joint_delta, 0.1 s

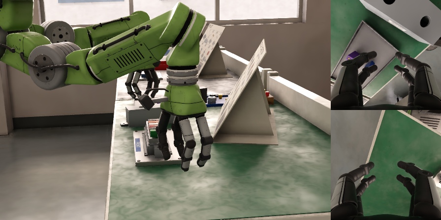R joints 49 -35 93 54 121 147 -25, 316 -470 109, 0 1 -100, -11 99 1, 52, tips 18 -34 147, 18 34 146, -18 34 147, -18 -33 146. L joints 9 -18 94 24 45 -126 54, 503 258 79, -1 -1 -100, -95 -32 1, 41, tips 19 28 147, 18 -29 147, -18 -29 146, -18 29 146. Torso joints 689. Base. Camera -33 -1210 412, 38 89 -24, 92 -40 -3

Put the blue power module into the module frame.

R500500500500500500500499i500500501m500500500r500500500 L541552477458476531619499t500500500i500500500m500500500r500500500 B500500500
